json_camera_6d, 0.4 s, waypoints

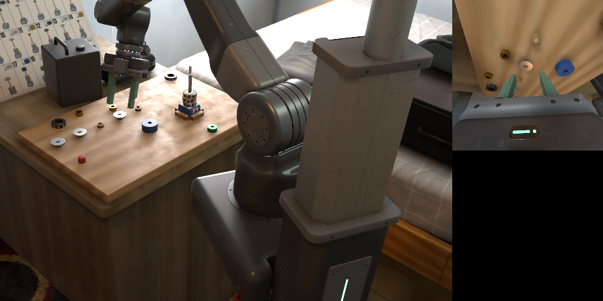R -280 -129 1464, -18 97 16, 95 22 -23, 50. Base. Camera 797, 6 -83 -55
{"arm": {"position": [-0.280, -0.129, 1.464], "rotation": [0.255, -0.115, 0.960, 0.950, 0.217, -0.226], "gripper": 0.050}, "base": [0.000, 0.000, 0.000]}

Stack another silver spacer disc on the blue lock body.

{"arm": {"position": [-0.285, -0.127, 1.463], "rotation": [0.256, -0.113, 0.960, 0.948, 0.224, -0.227], "gripper": 0.050}, "base": [0.000, 0.000, 0.001]}
